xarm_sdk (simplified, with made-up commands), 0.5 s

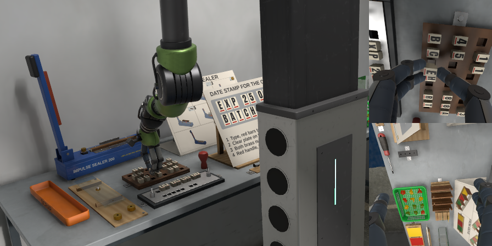R 529 -683 361, 0 0 -100, 100 0 0, 126, tips 0 -75 146, 12 74 147, -12 74 147. L 484 107 49, 0 0 -100, 100 0 0, 15, tips 0 17 145, 12 -15 147, -12 -14 147. Base. Camera -760 778 605, 80 -53 -28, -57 -82 -9
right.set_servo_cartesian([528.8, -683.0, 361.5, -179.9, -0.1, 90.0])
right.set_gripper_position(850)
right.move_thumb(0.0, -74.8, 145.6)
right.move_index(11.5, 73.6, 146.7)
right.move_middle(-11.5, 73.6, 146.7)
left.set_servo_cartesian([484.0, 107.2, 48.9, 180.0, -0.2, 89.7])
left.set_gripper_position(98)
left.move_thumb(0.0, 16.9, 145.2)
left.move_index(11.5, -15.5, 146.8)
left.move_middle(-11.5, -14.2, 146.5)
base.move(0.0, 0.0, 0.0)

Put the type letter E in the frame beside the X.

right.set_servo_cartesian([528.9, -682.9, 361.3, -179.8, 0.0, 90.0])
left.set_servo_cartesian([410.9, 139.3, 62.5, 180.1, -0.2, 89.7])
left.set_gripper_position(0)
left.move_thumb(0.0, 13.0, 144.0)
left.move_index(11.5, -11.9, 145.4)
left.move_middle(-11.5, -12.1, 145.7)
base.move(0.1, 0.1, 0.0)
